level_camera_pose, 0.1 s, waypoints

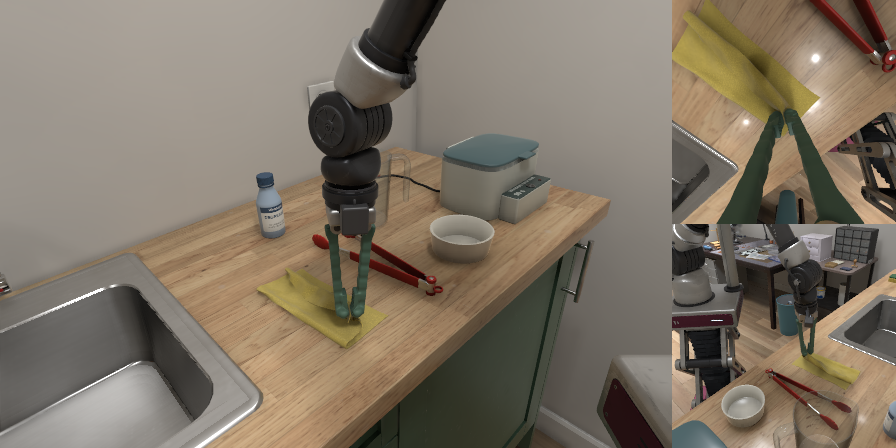R -6 382 471, -6 100 -4, 99 6 11, 2. Camera 422, -3 47 88, 100 7 0
R498595368494600496599506511002

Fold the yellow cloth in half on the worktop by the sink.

R501594369492599494597509520004
